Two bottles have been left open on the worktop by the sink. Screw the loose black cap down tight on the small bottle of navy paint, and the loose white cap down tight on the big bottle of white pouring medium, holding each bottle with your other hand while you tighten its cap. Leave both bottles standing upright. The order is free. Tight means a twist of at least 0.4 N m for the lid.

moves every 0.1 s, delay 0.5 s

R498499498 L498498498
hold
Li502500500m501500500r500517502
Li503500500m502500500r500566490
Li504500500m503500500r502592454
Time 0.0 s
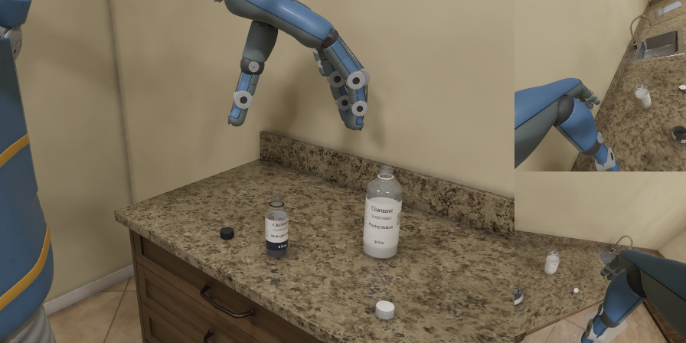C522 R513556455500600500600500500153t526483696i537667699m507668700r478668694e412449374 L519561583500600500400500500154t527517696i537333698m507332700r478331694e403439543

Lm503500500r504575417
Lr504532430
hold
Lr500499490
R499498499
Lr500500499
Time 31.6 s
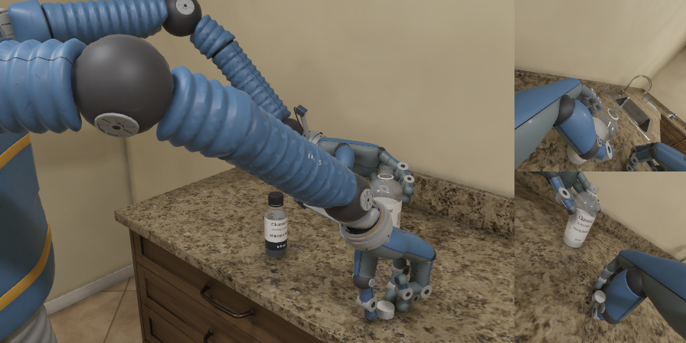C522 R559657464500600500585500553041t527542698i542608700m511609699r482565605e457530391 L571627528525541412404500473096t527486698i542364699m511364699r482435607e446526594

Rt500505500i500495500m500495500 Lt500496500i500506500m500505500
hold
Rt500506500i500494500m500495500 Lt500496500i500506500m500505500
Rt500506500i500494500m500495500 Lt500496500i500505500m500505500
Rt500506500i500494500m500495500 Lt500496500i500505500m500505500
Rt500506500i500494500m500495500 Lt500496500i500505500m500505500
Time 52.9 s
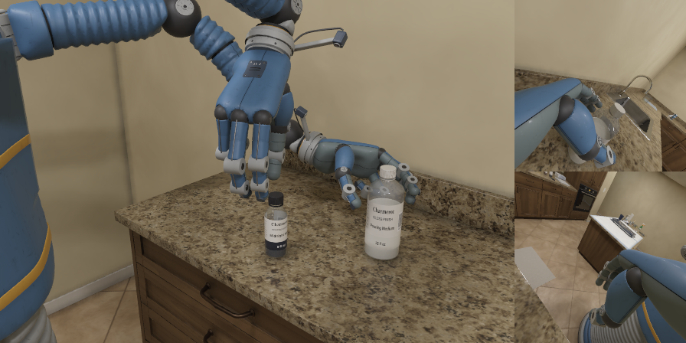C522 R500587462500600500459500409066t526528698i542620699m511621700r482564606e438479427 L571627528525541412404500472121t526499698i541351700m511352700r482435606e446527593

L487477538
L488475537
L489471533e492485508
L490470528
L492473520
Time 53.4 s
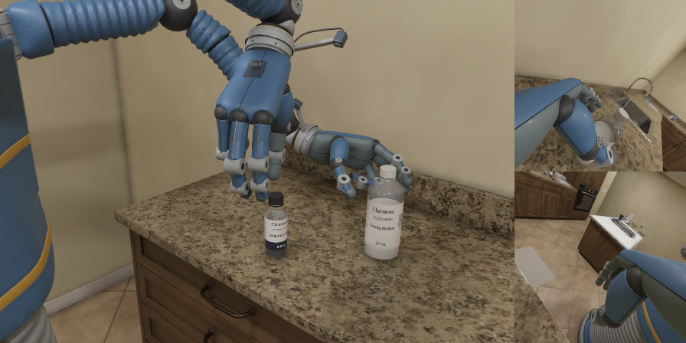C522 R500587462500600500459500409066t526528698i542620699m511621700r482564606e438479427 L568623536526541412404500472121t526499698i541351700m511352700r481435606e443523599

L494480513
L496488506
hold
hold
hold
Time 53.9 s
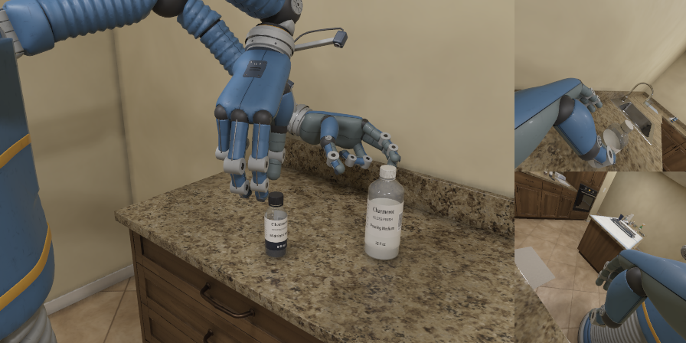C522 R500587462500600500459500409066t526528698i542620699m511621700r482564606e438479427 L564613551526541412404500472121t526499698i541351700m511352700r481435606e437514607

hold
hold
hold
hold
hold
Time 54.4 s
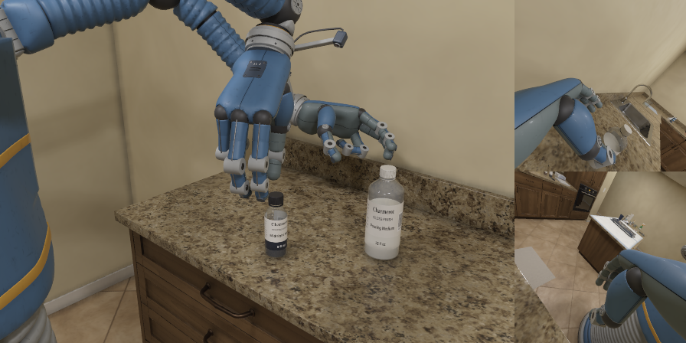C522 R500587462500600500459500409066t526528698i542620699m511621700r482564606e438479427 L563609555525541412404500472121t526499698i541351700m511352700r481435606e435511609

hold
hold
hold
hold
hold
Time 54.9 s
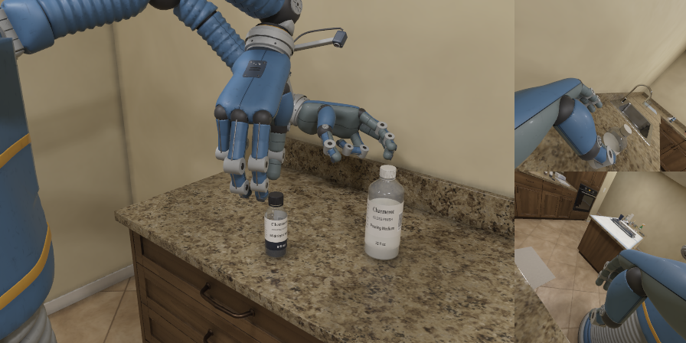C522 R500587462500600500459500409066t526528698i542620699m511621700r482564606e438478427 L563609555525541412404500472121t526499698i541351700m511352700r481435606e435511609

hold
hold
hold
hold
hold
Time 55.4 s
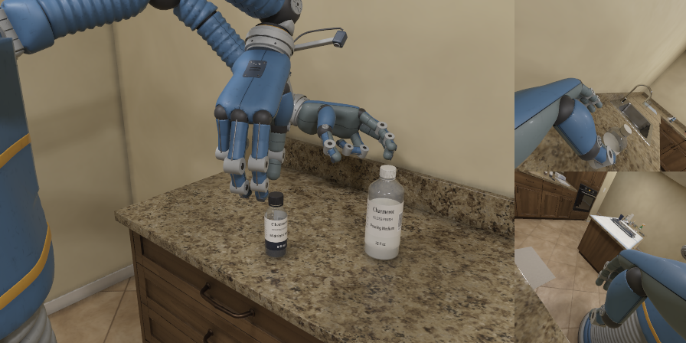C522 R500587462500600500459500409066t526528698i542620699m511621700r482564606e438478427 L563609555525541412404500472121t526499698i541351700m511352700r481435606e435511609

done
